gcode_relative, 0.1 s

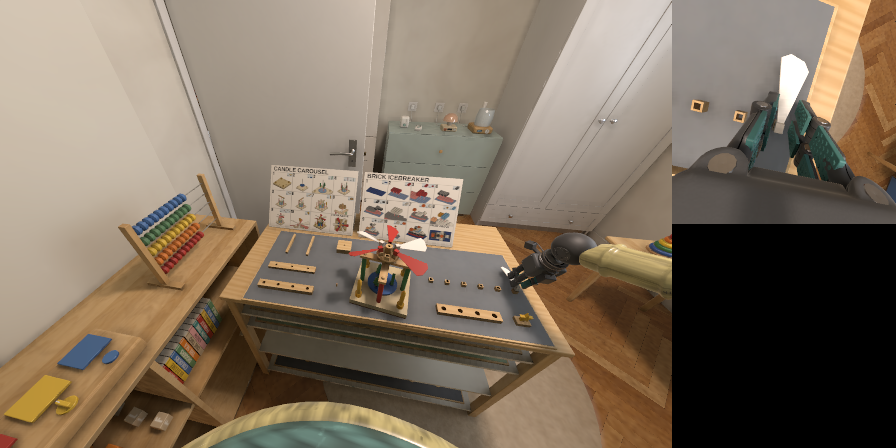R 800 -454 61, 31 4 -95, 11 -99 -1, 24. Base. Camera 133 23 700, 76 22 -61, 28 -96 0

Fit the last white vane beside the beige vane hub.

G91 G1 X0.0 Y0.2 Z-1.5
